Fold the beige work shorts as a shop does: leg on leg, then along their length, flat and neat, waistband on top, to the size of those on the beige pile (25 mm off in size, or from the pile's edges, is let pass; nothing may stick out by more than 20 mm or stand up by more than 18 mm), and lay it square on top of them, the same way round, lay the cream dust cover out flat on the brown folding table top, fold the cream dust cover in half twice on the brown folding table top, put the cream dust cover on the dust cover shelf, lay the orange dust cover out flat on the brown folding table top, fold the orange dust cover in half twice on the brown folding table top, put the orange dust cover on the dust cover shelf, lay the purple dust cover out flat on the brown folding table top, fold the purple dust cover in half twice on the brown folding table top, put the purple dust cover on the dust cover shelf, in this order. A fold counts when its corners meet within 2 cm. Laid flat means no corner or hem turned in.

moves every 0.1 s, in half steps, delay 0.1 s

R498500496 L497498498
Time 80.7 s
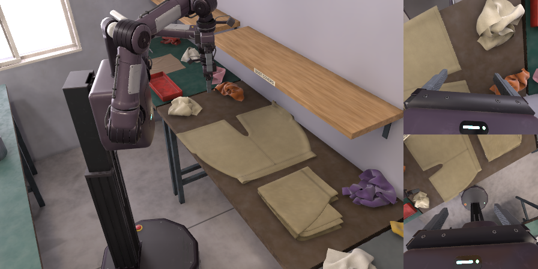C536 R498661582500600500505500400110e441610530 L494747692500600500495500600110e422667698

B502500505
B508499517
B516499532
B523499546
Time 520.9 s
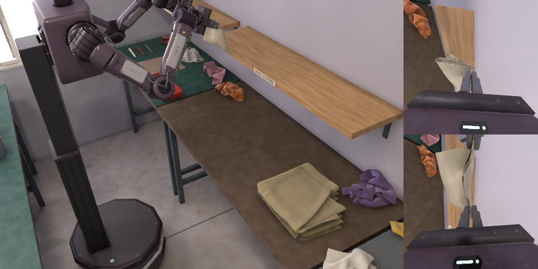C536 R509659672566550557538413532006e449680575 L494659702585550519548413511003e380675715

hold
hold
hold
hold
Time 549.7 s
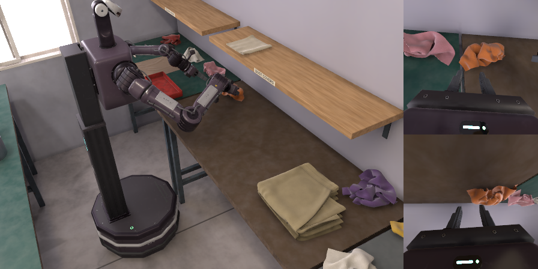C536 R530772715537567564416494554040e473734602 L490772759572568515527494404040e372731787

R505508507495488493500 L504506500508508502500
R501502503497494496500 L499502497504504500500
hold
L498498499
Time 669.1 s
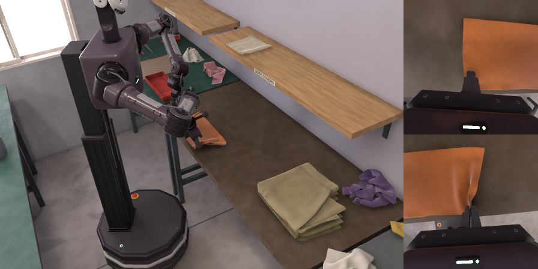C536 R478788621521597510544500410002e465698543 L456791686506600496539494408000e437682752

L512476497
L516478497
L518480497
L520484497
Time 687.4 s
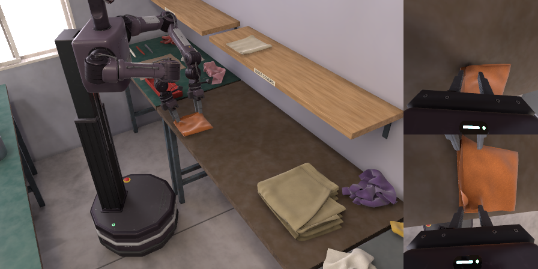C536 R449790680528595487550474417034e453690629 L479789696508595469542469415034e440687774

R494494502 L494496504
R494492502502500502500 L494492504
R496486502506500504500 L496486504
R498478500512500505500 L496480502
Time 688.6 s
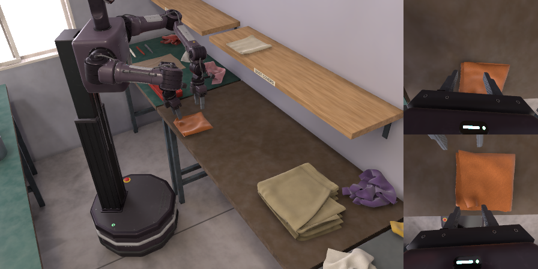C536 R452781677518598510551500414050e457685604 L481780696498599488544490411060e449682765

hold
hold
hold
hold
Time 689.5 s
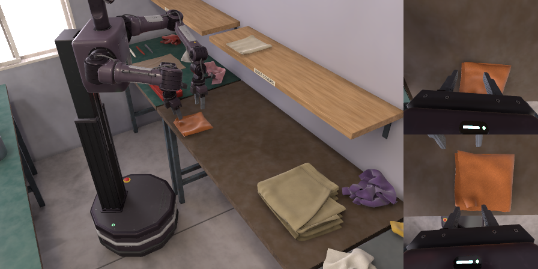C536 R452781676518598510551500414050e456685603 L481780696497600491544493410060e451682762

hold
R498500502504500506500
R496502504507500512500
R494504506509500520500e497502478
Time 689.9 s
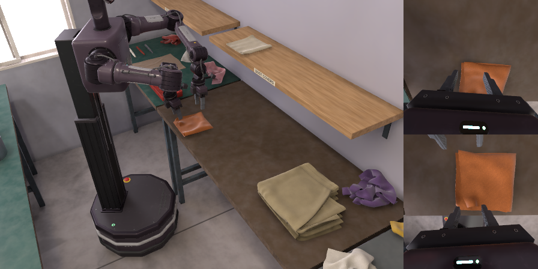C536 R452781677513598513551504414050e456686600 L481780696497600491544493410060e451682762

R493504512511500525500
R493506512511500525500
R491508512511500521500
R493510512509500516500
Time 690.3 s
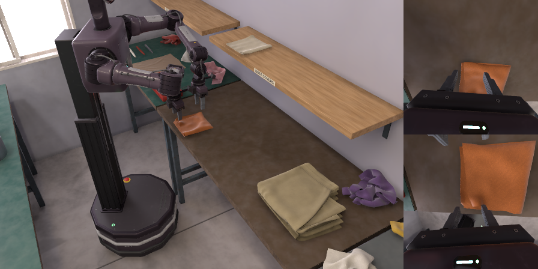C536 R451783680495598521549521415050e455688596 L481780696497600491544493410060e451682762

R492512508504500508500
R492512506
R492514504500500502500
R492516504
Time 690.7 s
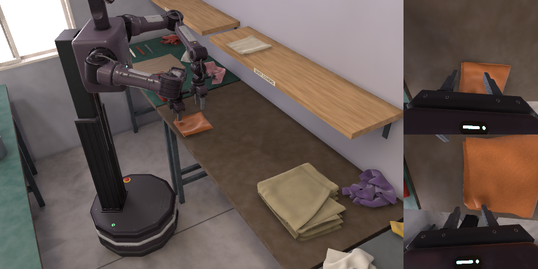C536 R449786682491597523548524416050e455691597 L481780696497600491544493410060e451682762

R492516504
R494514506
R492512506
R490512508
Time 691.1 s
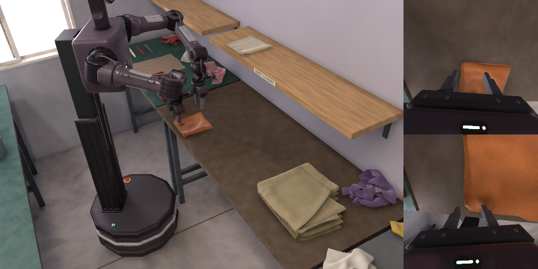C536 R448789684491597523548524416050e454693599 L481780696497600491544493410060e451682762

R492512508
R494508504
R494504502
R494500502
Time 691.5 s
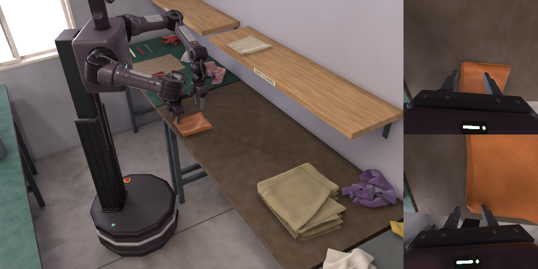C536 R447791685491597523548524416050e454695601 L481780696497600491544493410060e451682762

R494500502
R492498504
R490498506
R490500506
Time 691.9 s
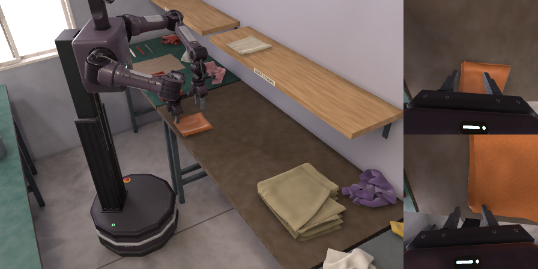C536 R446791687491597523548524416050e454695602 L481780696497600491544493410060e451682762

R492500506
R492500506
R492500506
R492498504
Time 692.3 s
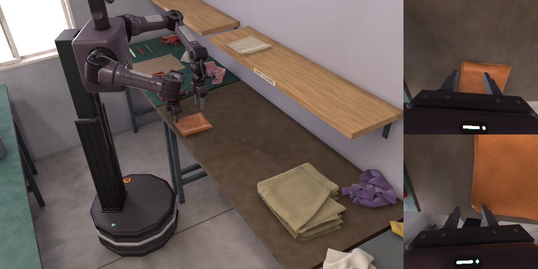C536 R444792688491597523548524416050e454696604 L481780696497600491544493410060e451682762

R494498502
hold
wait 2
R496500496
R494500496
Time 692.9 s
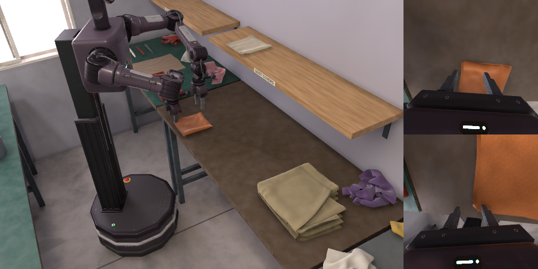C536 R444791689491597523548524416050e454696604 L481780696497600491544493410060e451682762

R492498494
R492498494
hold
R498496498
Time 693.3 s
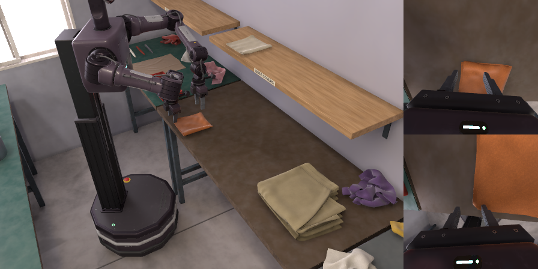C536 R443791688491597523548524416050e454696603 L481780696497600491544493410060e451682762

R500492500e504490502
R498488504
R496486506
R498488510
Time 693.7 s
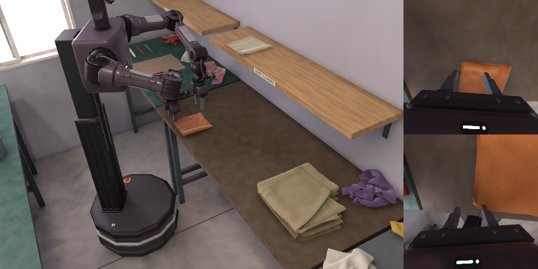C536 R443790689491597523548524416050e454695604 L481780696497600491544493410060e451682762

R499490514
R499492516
R499496516
R501502514
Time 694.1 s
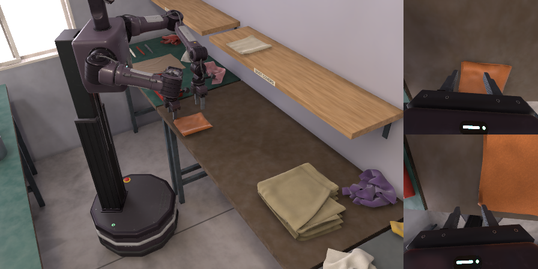C536 R443788692491597523548524416050e455695607 L481780696497600491544493410060e451682762

R500508510
R500512506
R500514502
R500512498
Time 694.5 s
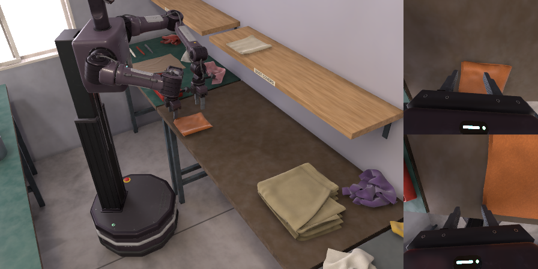C536 R443790694491597523548524416050e454696610 L481780696497600491544493410060e451682762

R498506498
R498502498
R498500496
R498498492
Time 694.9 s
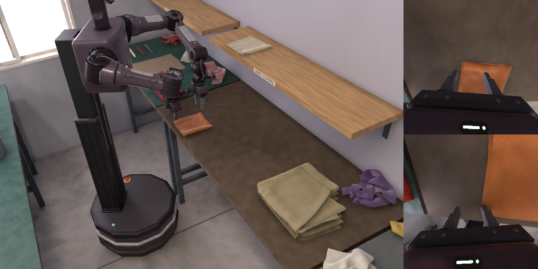C536 R443792694491597523548524416050e454697609 L481780696497600491544493410060e451682762

R498498490
R498500490
R498500490
R498500492
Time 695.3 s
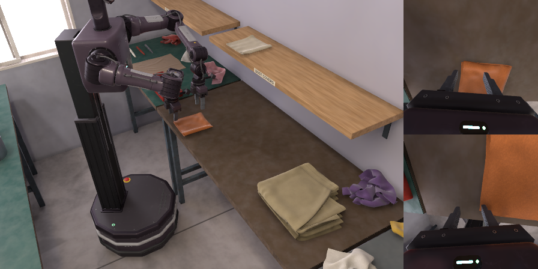C536 R443792693491597523548524416050e454697608 L481780696497600491544493410060e451682762

hold
hold
R498498498
R498490498
R498482496500500498500
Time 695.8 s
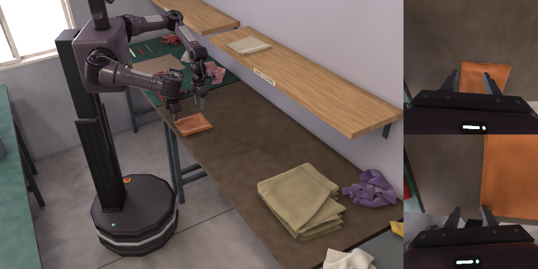C536 R443791692491597523548524416050e454697607 L481780696497600491544493410060e451682762

R502474492494500492500e506478508
R507470484487502487500e509468516
R509474476485500483500e507472520
R513480469483500481500e507472520
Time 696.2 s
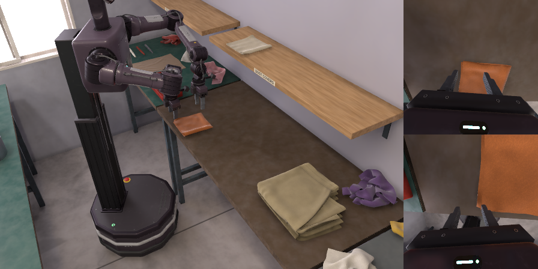C536 R444787690496598518549518414050e455692609 L481780696497600491544493410060e451682762

R514480467485500481500
R514480467489500483500
R510480465497500484500
R508480466503498488500
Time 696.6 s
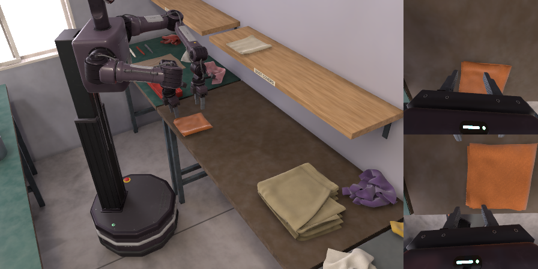C536 R448782683512599508550501413050e457686610 L481780696497600491544493410060e451682762

R508480464506496490500
R508480466506496490500
R505486476504496494500
R501492484504498496500
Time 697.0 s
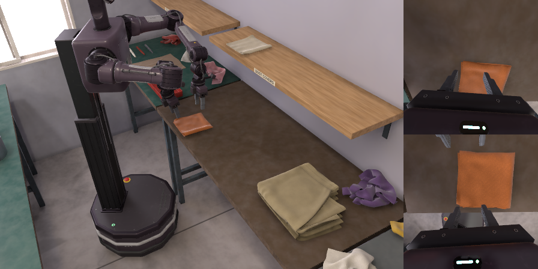C536 R450778675519597512552500415050e457683601 L481780696497600491544493410060e451682762

R500494492
hold
hold
hold
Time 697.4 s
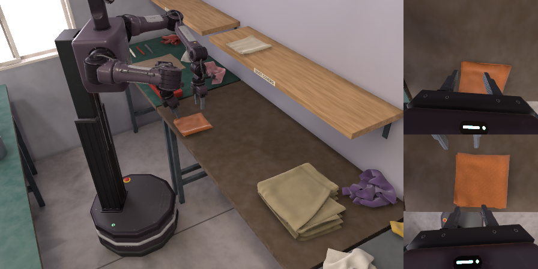C536 R450777674520597513553500415050e456683599 L481780696497600491544493410060e451682762

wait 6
R493496488500498496500 L496500498498500500500
R487492479502494490505 L492500498498500498500
R482488469503492484500 L484500495496500496500
R478486461503490482500e497482474 L478500491496500496500
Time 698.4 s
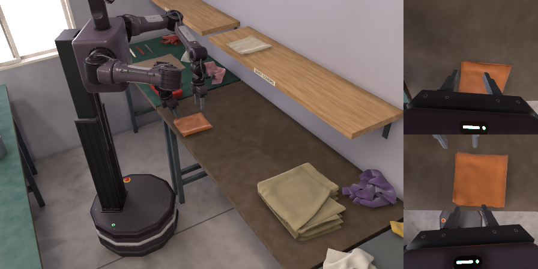C536 R449776671525596515555498417050e456682596 L480780696498599490544491410060e450682764

R476486455501488480500e499486470 L473500489494498494500
R478488455501486480500e494492466 L469502485492498494500
R482490455501486480500 L465506484492500492500e489504513
R486492455501486482500e483504443 L461508478492500492500
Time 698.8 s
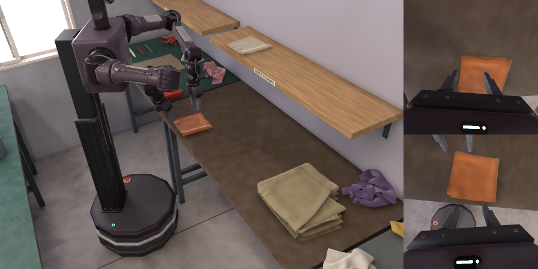C536 R445773663536592518561492421055e455680591 L475780694501599485544486411060e447683767

R488494455501488484500e475510429 L459510478492500492500
R490496458501488486500e475494433 L457512478494500492500
R493496472499492488500e486486459 L467510484496500494500
R497496486500496492500e493486480 L477506489496500496500
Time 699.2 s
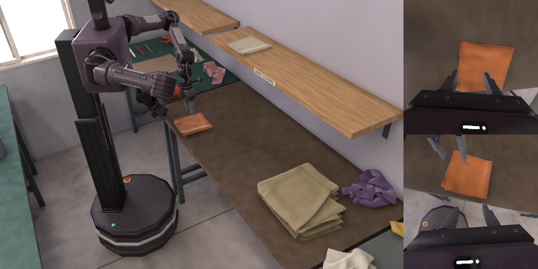C536 R442772652546586523568483428055e450679577 L465783689508597479543478412060e444686770

R498498496 L484504493
L482502493
L479500489
R498500498 L473502485
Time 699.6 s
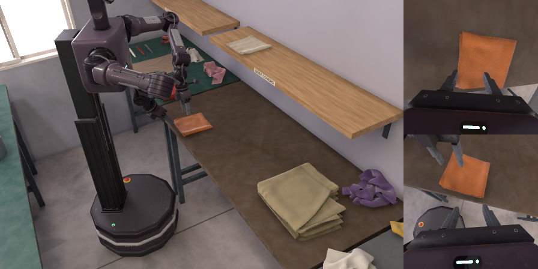C536 R442772651548585524568482429055e450678576 L462784687509597478543476413060e444687770

L469506485
L471508485
L471510485
L473512485
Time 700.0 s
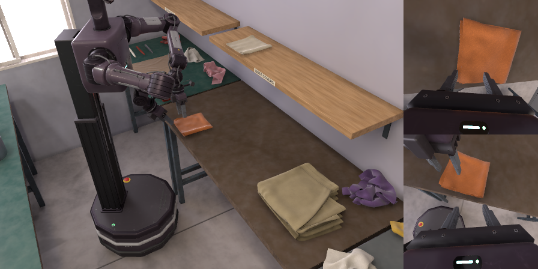C536 R442772651548585524568482429055e450678576 L456786684509597478543476413060e445690768

L475516485
L477518487
L484514491
L490510494
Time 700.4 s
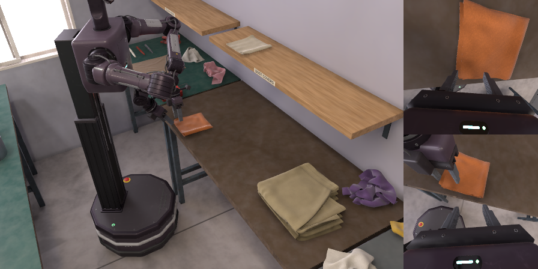C536 R442772651548585524568482429055e450678576 L451789681509597478543476413060e446693765

hold
hold
hold
hold
hold
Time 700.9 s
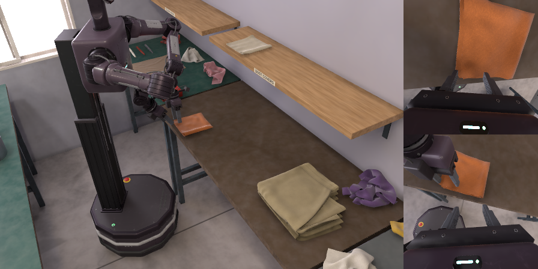C536 R442772651548585524568482429055e450678576 L450790680509597478543476413060e446693765

R496498504 L500498502
hold
L498498500
hold
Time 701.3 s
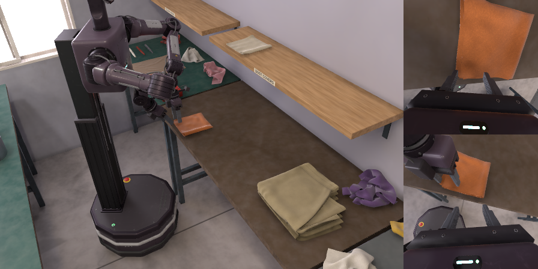C536 R442772652548585524568482429055e450679577 L450790681509597478543476413060e446693765

hold
L498502498
L498506498
L496508498
L496508498
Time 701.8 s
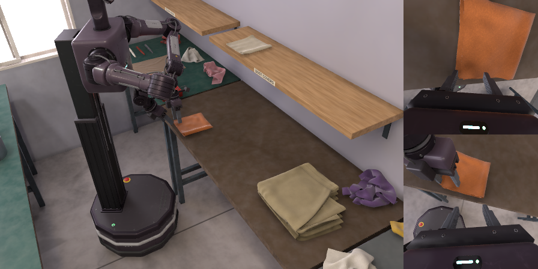C536 R442772652548585524568482429055e450679577 L450791680509597478543476413060e446694765

hold
hold
L498502498
L498502496
L496502494
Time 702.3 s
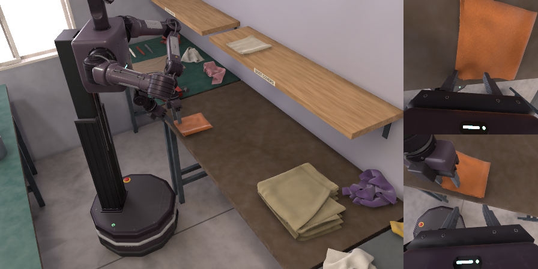C536 R442772652548585524568482429055e450679577 L450792680509597478543476413060e446694765

L496502492
L496502490
L498500490
L498500492
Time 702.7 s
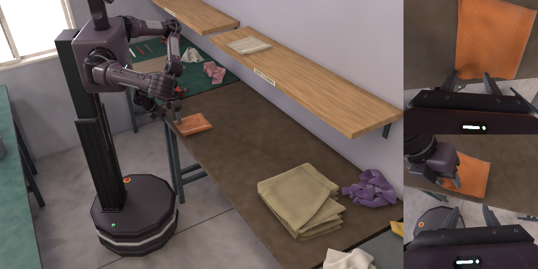C536 R442772652548585524568482429055e450679577 L450792679509597478543477413060e447695763

L498500492
hold
L498500496
hold
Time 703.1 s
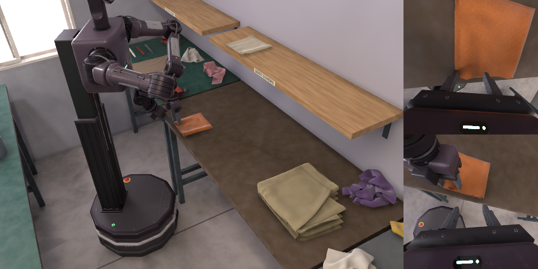C536 R442772652548585524568482429055e450679577 L450792678509597478543476413060e447695762

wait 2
L498496498
L498492498
L498486500
L496482500
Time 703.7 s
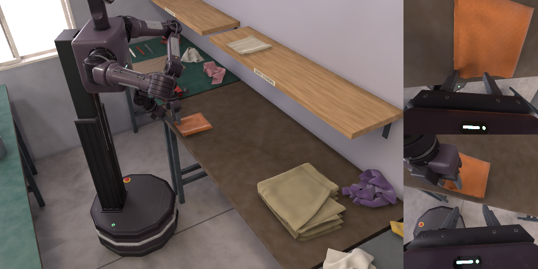C536 R442772652548585524568482429055e450679577 L450791677509597478543476413060e447695763

L492482502
L490484504
L490484506
L488484507
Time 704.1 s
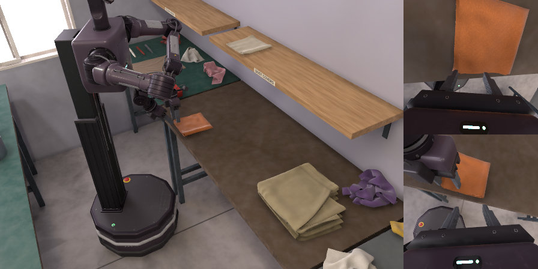C536 R442772652548585524568482429055e450679577 L448787678509597478543476413060e447693764

L488486507
L486488507
L486488509
L487488511e496488508
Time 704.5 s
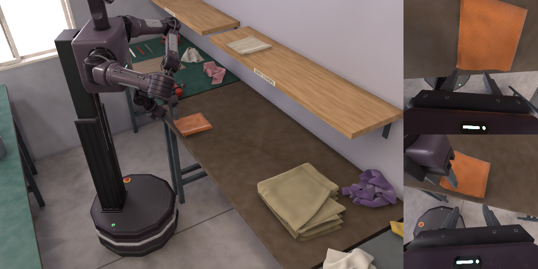C536 R442772652548585524568482429055e450679577 L446784680509597478543476413060e446692766

L487490511
L487492511
L490494508
L492496504
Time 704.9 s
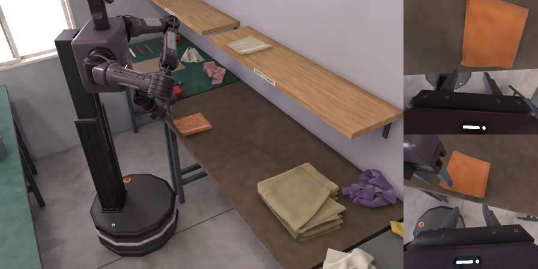C536 R442772652548585524568482429055e450679577 L443782682509597478543476413060e444690769

hold
hold
hold
R504502498500504506500
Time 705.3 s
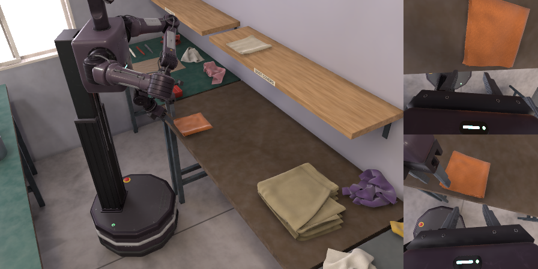C536 R442772652548585524568482429055e450679577 L443782683509597478543476413060e444690769

R512504493499508512500
R521504487497514516500
R527506485495518522500
R531510484495520524500
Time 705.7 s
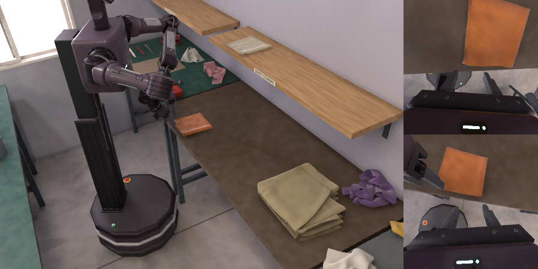C536 R447773649538591518563489423055e449678574 L443782683509597478543476413060e444690769

R533512484497520522500
R533514484497518522500
R531516488497516520500
R530520491497514518500
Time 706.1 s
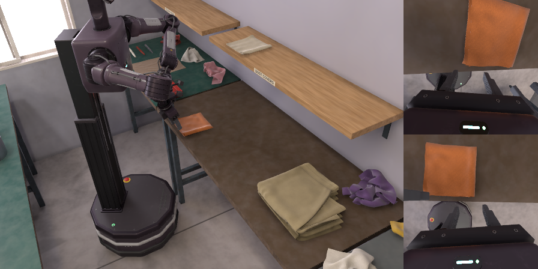C536 R454777646524596511552497415055e448677572 L443782683509597478543476413060e444690769

R530522495499512514500e502504510
R530524499498510510500e507506514
R528524501498506508500e507510514
R526526505e507512514
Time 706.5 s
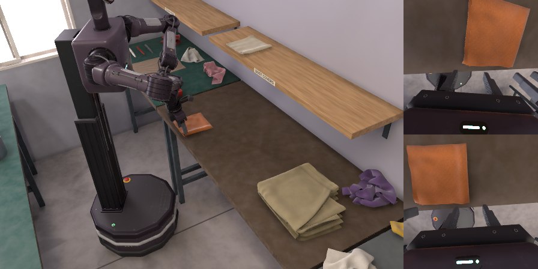C536 R461782646516598508546500411055e449679574 L443782683509597478543476413060e444690769

R522528507500502500500
R512522505 L498500500
R506512504
R502508502
